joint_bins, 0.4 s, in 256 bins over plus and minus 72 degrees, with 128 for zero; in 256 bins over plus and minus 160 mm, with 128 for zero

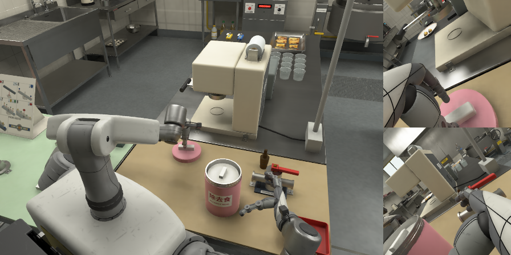R joints 15 68 -48 132 -11 -9 146, 484 -117 124, 0 96 -26, 100 0 0, 104, tips 6 -39 115, 25 142 112, 6 141 113, -11 138 112. L joints 50 56 -54 122 37 -101 95, 629 263 70, -1 0 -100, -87 -50 1, 23, tips 14 -24 134, 17 -78 136, 7 -47 80, -11 -43 71. Torso joints 682. Base. Camera -130 -356 854, 64 49 -59, 59 -81 -4

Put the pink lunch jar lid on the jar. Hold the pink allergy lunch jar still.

132 124 123 128 126 123 128 255 128 128 128 128 128 128 128 128 128 128 128 128 126 127 126 127 124 130 129 57 128 128 128 128 128 128 128 128 128 128 128 128 129 128 128 128
